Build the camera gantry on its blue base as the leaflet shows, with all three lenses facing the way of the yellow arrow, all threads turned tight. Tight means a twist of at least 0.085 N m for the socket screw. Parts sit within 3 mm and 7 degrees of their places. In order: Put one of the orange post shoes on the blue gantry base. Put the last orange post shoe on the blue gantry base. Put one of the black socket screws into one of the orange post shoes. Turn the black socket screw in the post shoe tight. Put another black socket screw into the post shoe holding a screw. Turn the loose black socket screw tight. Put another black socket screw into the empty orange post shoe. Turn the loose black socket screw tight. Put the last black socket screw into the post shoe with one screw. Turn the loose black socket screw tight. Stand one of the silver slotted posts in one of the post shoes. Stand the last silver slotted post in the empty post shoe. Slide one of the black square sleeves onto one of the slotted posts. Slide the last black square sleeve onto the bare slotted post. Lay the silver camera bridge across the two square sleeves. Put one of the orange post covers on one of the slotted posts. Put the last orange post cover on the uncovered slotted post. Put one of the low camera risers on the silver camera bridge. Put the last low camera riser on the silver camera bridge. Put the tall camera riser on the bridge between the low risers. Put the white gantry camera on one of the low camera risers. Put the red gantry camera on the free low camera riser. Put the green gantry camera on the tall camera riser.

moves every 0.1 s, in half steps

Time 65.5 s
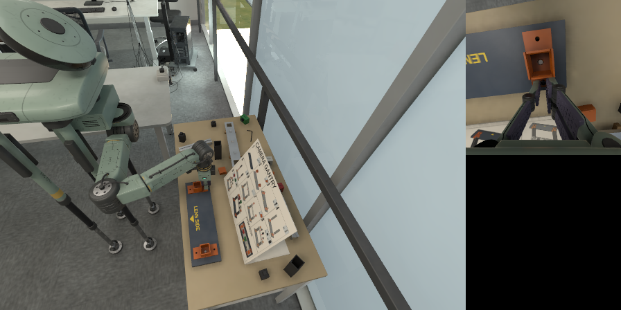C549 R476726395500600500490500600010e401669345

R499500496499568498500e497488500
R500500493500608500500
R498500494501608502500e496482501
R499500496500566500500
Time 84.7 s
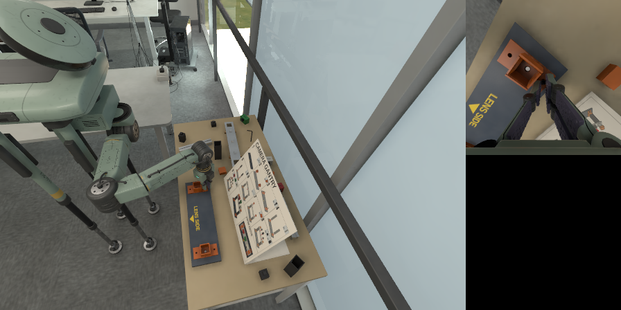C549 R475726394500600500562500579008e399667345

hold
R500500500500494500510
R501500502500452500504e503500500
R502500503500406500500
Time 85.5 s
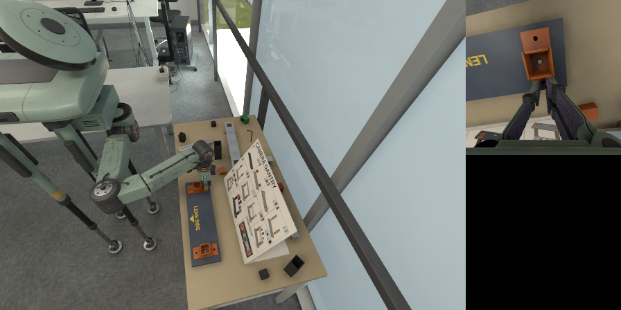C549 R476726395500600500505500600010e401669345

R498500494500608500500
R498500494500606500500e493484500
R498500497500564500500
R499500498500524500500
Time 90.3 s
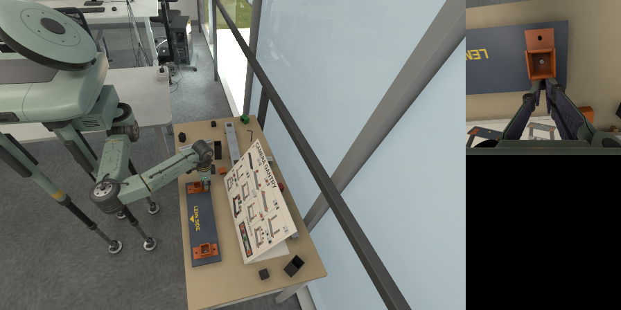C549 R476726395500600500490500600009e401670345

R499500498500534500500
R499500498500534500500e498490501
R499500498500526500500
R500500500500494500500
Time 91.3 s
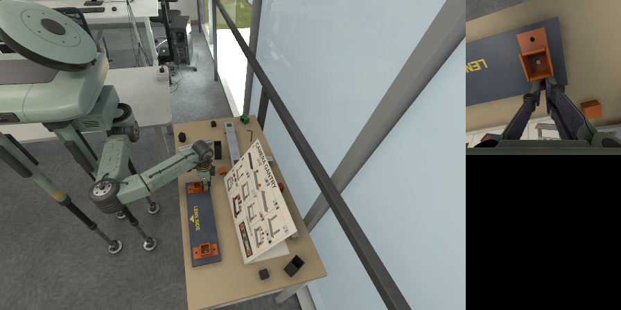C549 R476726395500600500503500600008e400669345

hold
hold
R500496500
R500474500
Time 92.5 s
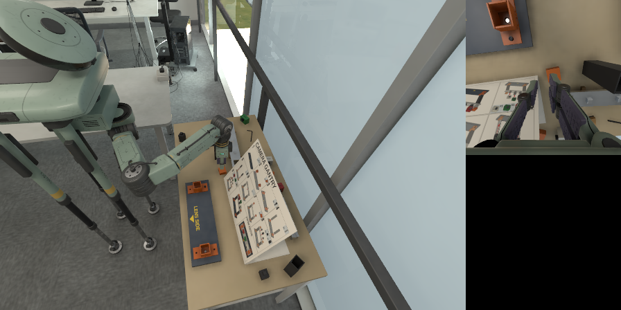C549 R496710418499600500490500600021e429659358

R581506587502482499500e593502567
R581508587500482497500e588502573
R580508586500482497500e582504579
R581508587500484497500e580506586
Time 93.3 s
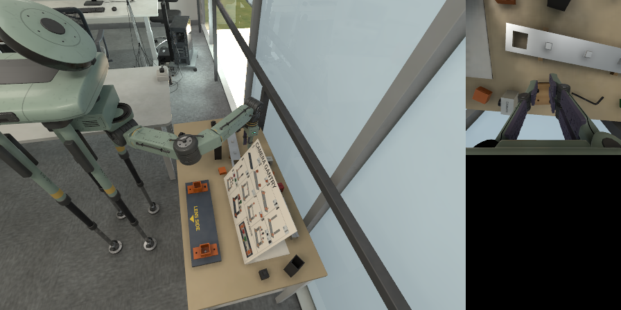C549 R530714456499600500466499594021e463662397

R535542536499494498500
R519528516
hold
R500502497500500497500
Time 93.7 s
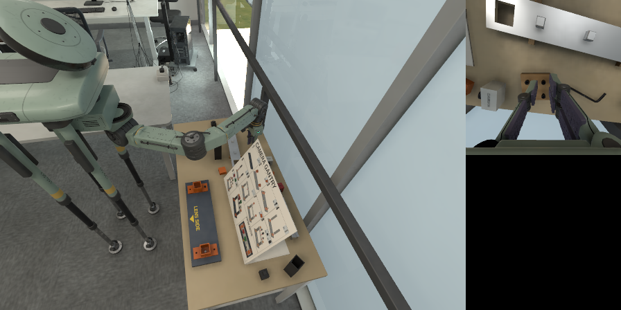C549 R535720461499600500463500593021e466666403

hold
hold
R500516500
R498528501
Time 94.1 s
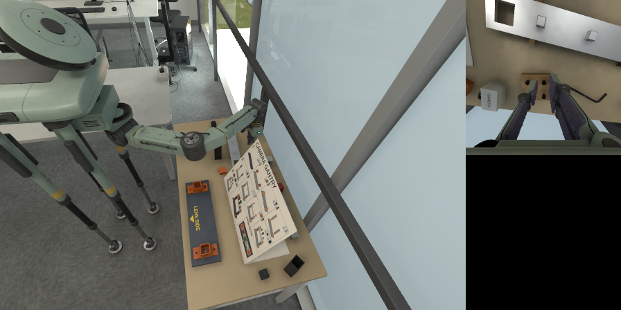C549 R535721461500600500463500593021e466667403

R500528500e499508496
R500522500
R500512500
R500508503502500499479
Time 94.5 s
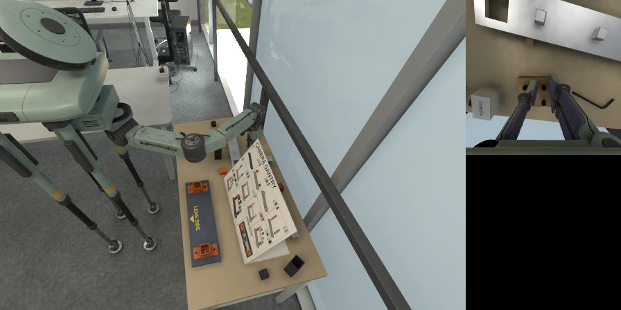C549 R534726461500600500463500593021e466668402

hold
R500500500500500500500
hold
hold
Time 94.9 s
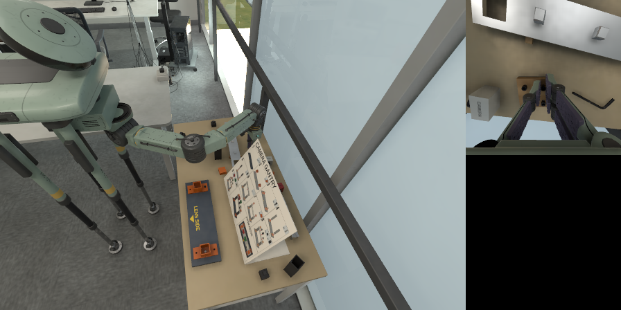C549 R535727461500600500464500593008e466669402

hold
hold
hold
R500496500
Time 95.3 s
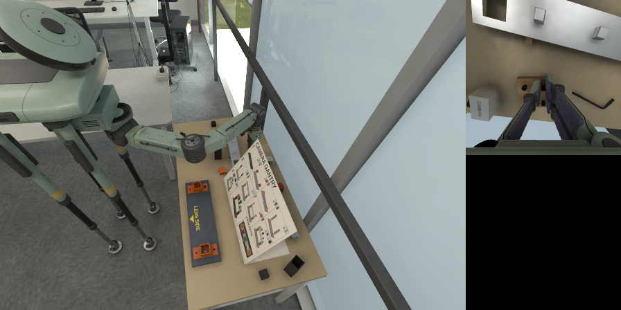C549 R535727461500600500463500593008e466669402

R499474498
R497448495500498500500
R480422482500496500500e486458480
R458408464500492500500e473448455
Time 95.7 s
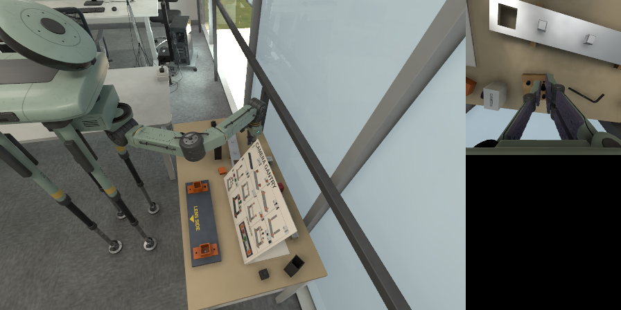C549 R533716460500600500462500592008e465663400

R432428441500490500500e453460423
R413464424500490503500e441482405
R403486414500490503500e429494396
R400494413500488503500e420500400
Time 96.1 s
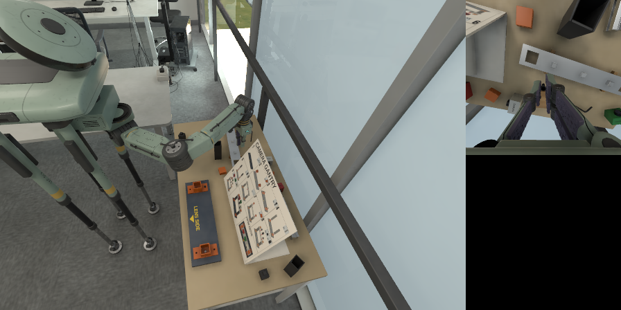C549 R516706444502600500455501589008e453658380

R398498413501486504500e415506406
R400498413501486504500e410508417
R400498413500486503500e402510422
R398498413500486503500e395514427
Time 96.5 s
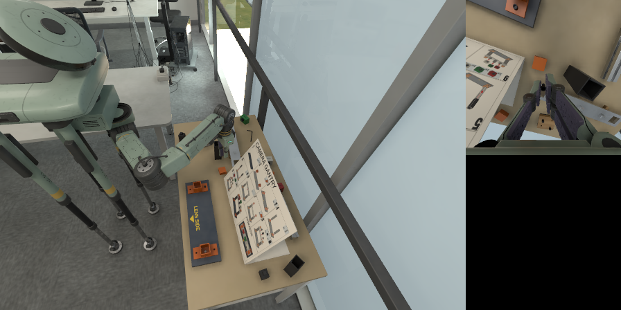C549 R494705425501600500446501584008e432659360

R399498412500486503500e385502437
R399500412500488503500e370482447
R398500413500488503500e364492456
R402504415500488503500e368516465
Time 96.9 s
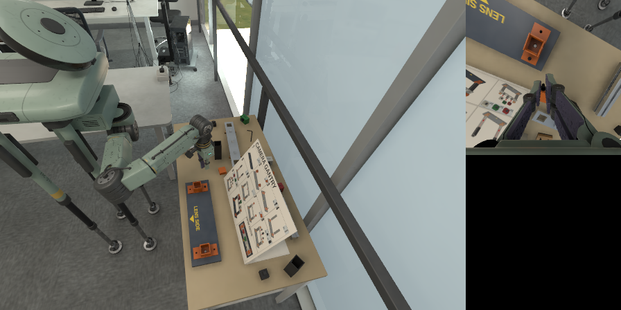C549 R473704406501600500438501578008e405659348

R409524419500488503500e371522476
R418546428500490503500e373508489
R443562454500492503500e413516495
R472568478501494502500e459530497
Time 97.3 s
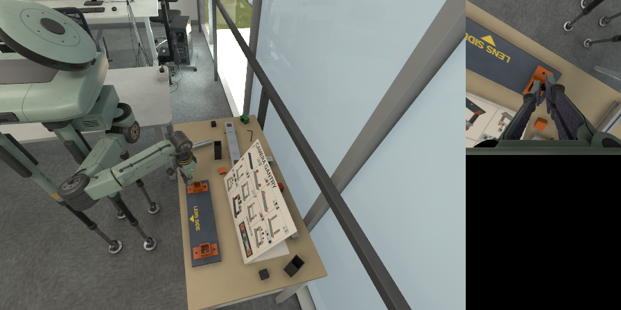C549 R456713391500600500432500573008e380663344

R493546493e486524498
hold
hold
hold
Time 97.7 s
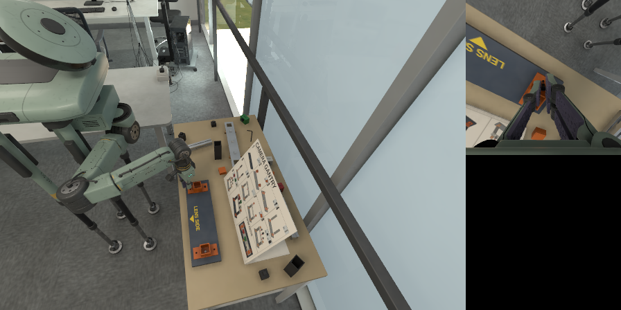C549 R455719390500600501431500573008e378666344

hold
R501502502
R501506502
R501510502
R500512500
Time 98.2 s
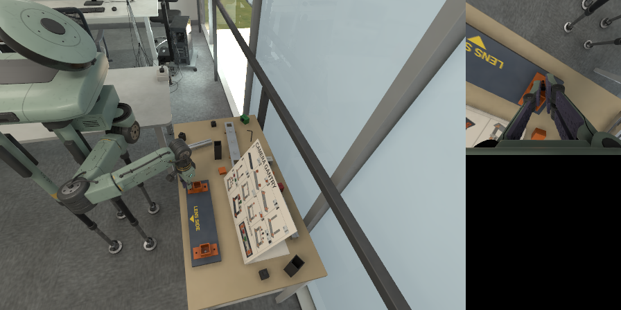C549 R455720391500600501431500573008e378666344

R500512500
R500510500
R500510500497500500500
R500510500
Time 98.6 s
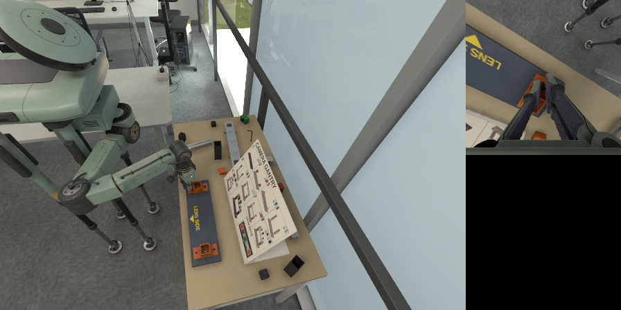C549 R455722391500600500431500573008e378668343

R500512500500500500500
R500512500
R500512500
R500510500
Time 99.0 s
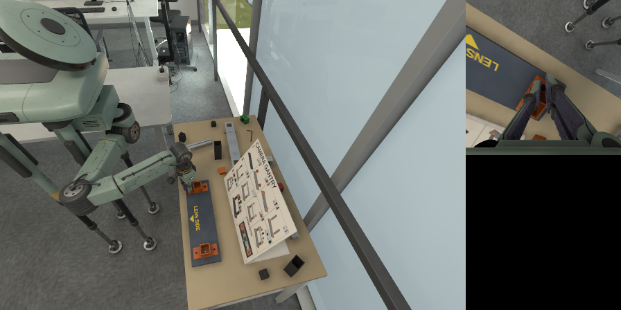C549 R455725390500600500431500573008e378669343

hold
R500498500
hold
hold
hold
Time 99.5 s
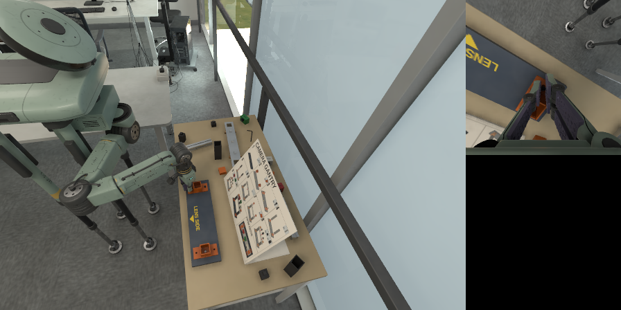C549 R455725390500600500431500573008e378669343

hold
hold
R500496503500548500500
R499496506500590500500e501482502
R499496506500578500500
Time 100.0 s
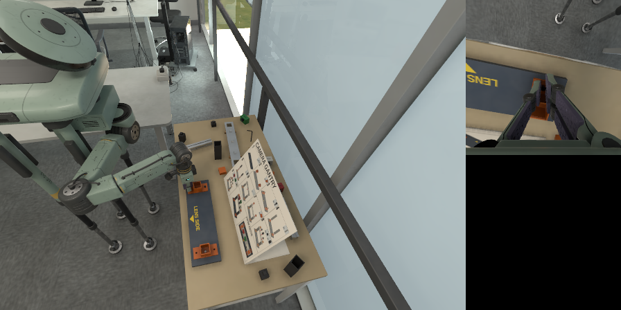C549 R455725391500600500466500594008e378668343

R500496503500536500510
R502498499500472500504
R501500494500412500500e499516498
R501504494500388500500
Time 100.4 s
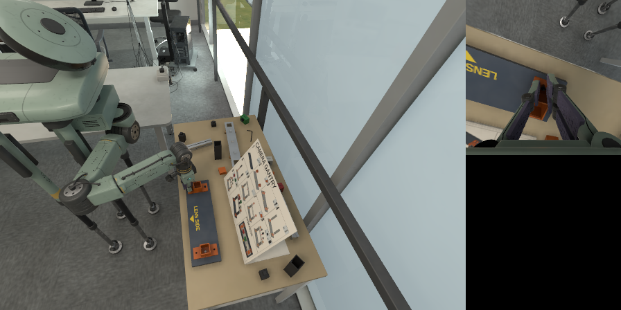C549 R455725390500600500437500578012e378668343

R504506495500398500488e502516499
R502504499500480500500
R495502503500570500500
R495502506500608500500e496482501
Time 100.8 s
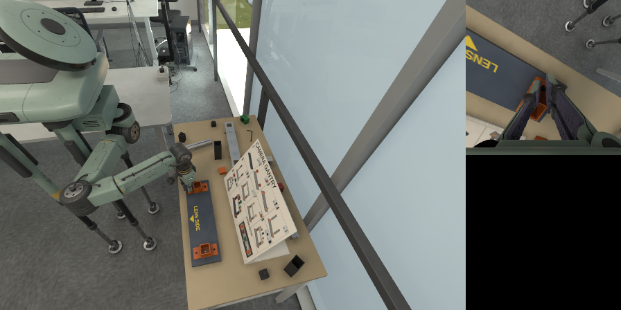C549 R455725390501600500441501581009e378670343

R496502505500608500500e496480501
R498502504501568502500
R498502501501520502510
R500500497500456500504e499506498
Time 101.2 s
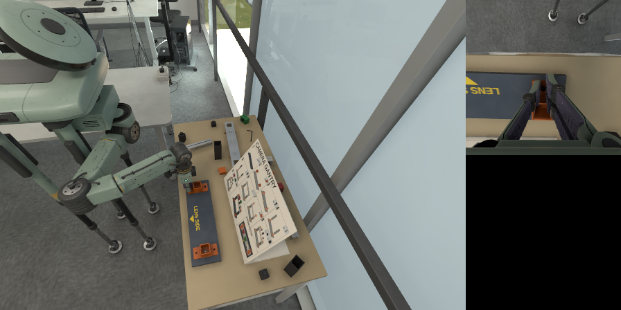C549 R455725391500600500473500596011e378667343

R501502494500406500500
R504502495500386500500e504520499
R505500497500400500487
R502498499500480500500
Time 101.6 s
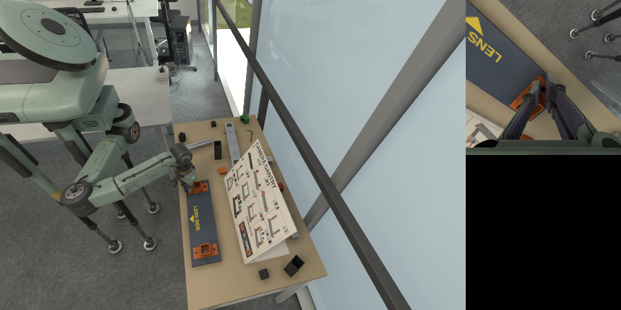C549 R456726390500600500417500556010e378671343

R497498502500568500500e498484501
R496498505500606500500
R496498505500608500500e498478501
R498498504500570500500
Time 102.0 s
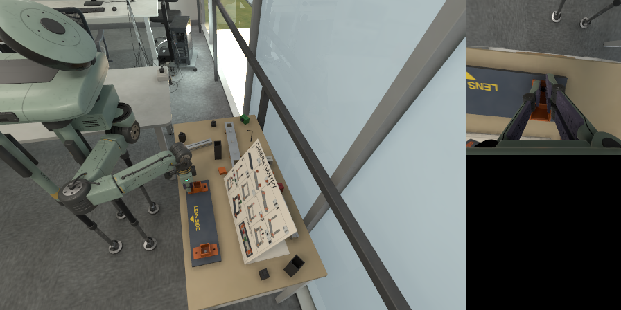C549 R455726391500600500474500597009e378668343

R498498501500516500510
R500498497500456500503
R502498496500408500500e502514499
R504500495500386500500
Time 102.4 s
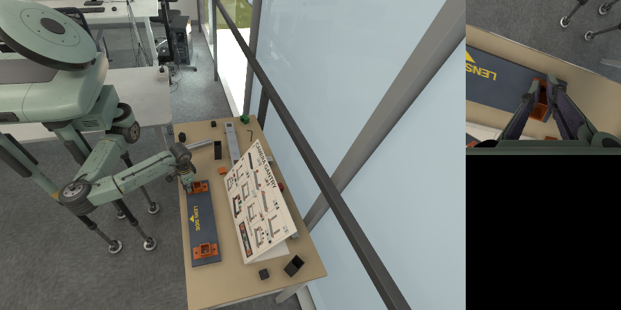C549 R455725390500600500437500578012e378669343

R505502497500400500488
R502500499500480500500e502500499
R498500504500568500500
R496500505500608500500e497476502
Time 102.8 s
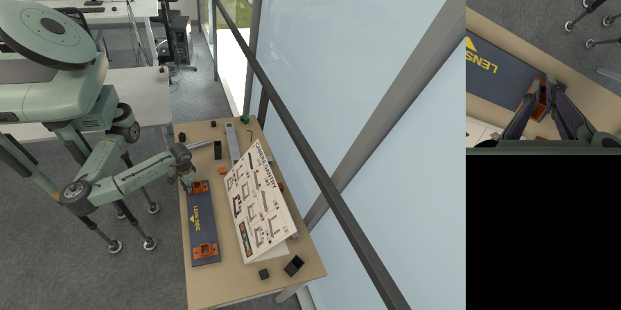C549 R455726390500600500441500581008e378670343

R496500505500606500500
R498500504500568500500
R498500501500520500510
R500500497500456500504
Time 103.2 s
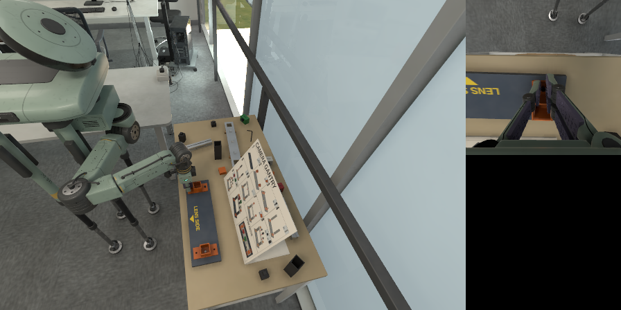C549 R455725391500600500473501596011e378667344

R502500496500406500500e502516499
R505500494500384500500
R505500497500398500488e506514498
R500500500500482500500
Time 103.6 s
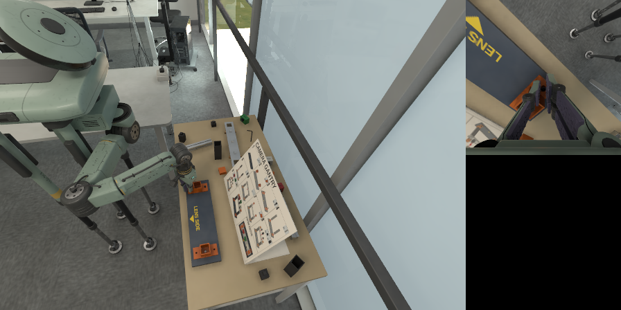C549 R456726390500600500417500555010e378671343

R497500502500568500500
R496500505500608500500e498478501
R496500505501608502500
R498500504501568502500
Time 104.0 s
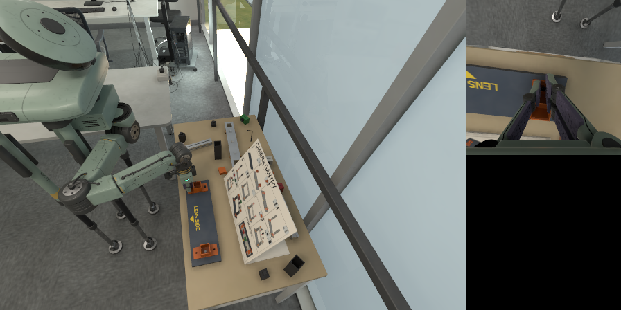C549 R455726391500600500473500596008e378668343

R498500501500520500510
R500500497500458500504e500504500
R502500496500408500500
R504500495500384500500e503518498
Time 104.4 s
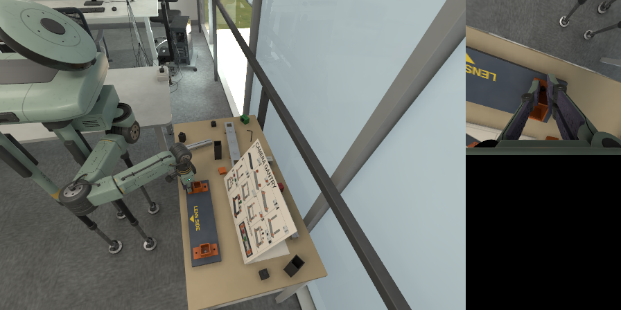C549 R455726391500600500437500578013e378669343

R504500495500396500487
R502500499500480500500
R498500504500568500500e498486501
R495500506500608500500
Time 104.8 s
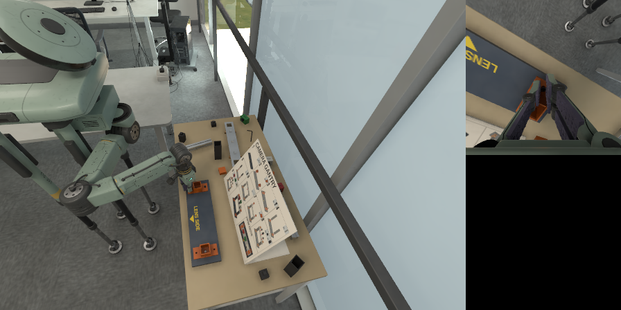C549 R455726390500600500441500580009e378670343

R497500507500608500500
R498500504500568500500
R500500503500518500510e500492500
R502500499500458500504
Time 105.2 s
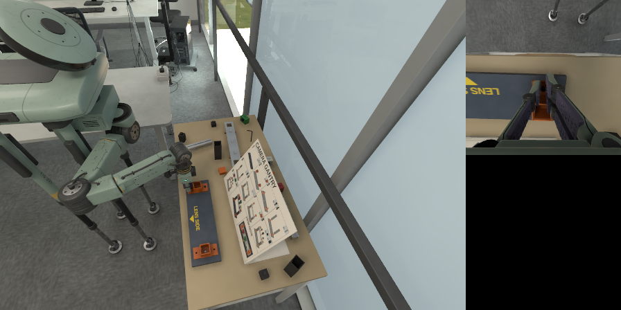C549 R455726391500600500472500596010e378667343

R502500496500406500500e502514499
R504500495500386500500
R504500495500398500487
R502500499500480500500e500498500
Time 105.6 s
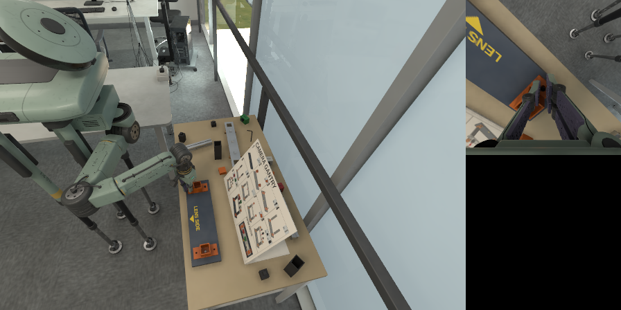C549 R456726390500600500417500556009e378672343

R497500502500568500500
R496500505500608500500
R496500505501608502500e498480501
R498500504500568500500
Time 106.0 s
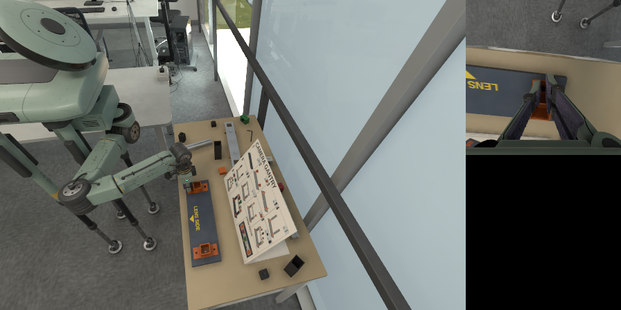C549 R455726391500600500474500596008e378668343

R498500501500518500510
R500500497500456500504
R501500494500408500500e502516499
R504502495500386500500
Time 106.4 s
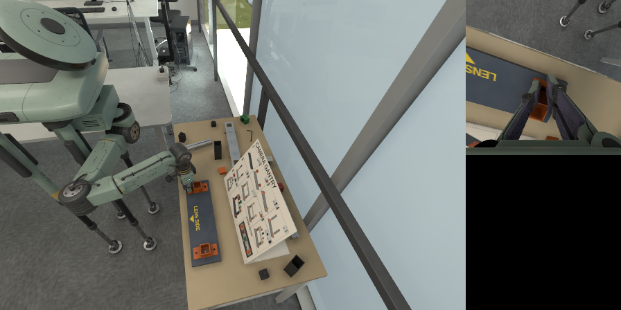C549 R455726390500600500437500578012e378669343

R505500497500396500488
R502500499498480501500e504500499
R495500503500568500500
R495500506500608500500e497478502
